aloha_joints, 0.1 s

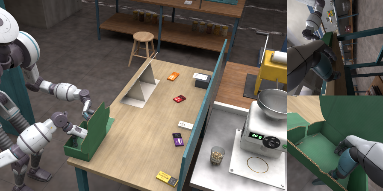R joints 57 34 -50 121 22 -82 44, 629 -44 803, 0 1 -100, 96 26 0, 73, tips 20 11 153, 30 105 155, 6 105 154. L joints 3 20 12 112 107 -50 -153, 553 259 741, 94 -19 -28, 11 96 -27, 45, tips 22 -25 153, 30 -91 155, 6 -91 154. Torso joints 441. Base. Camera 1396 -1086 2135, -27 75 -60, 93 36 3
[0.058, 0.343, 0.204, 1.954, 1.871, -0.866, -2.672, 0.38, 0.022, -0.025, 0.153, 0.030, -0.091, 0.155, 0.006, -0.091, 0.154, 0.999, 0.600, -0.866, 2.116, 0.387, -1.434, 0.767, 0.62, 0.020, 0.011, 0.153, 0.030, 0.105, 0.155, 0.006, 0.105, 0.154, 0.441, 0.000, 0.000, 0.000]

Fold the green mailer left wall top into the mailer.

[0.060, 0.344, 0.203, 1.955, 1.867, -0.862, -2.665, 0.38, 0.022, -0.025, 0.153, 0.030, -0.091, 0.155, 0.006, -0.091, 0.154, 0.987, 0.603, -0.871, 2.113, 0.367, -1.413, 0.771, 0.62, 0.021, 0.011, 0.153, 0.030, 0.105, 0.155, 0.006, 0.106, 0.154, 0.441, 0.000, 0.000, 0.000]
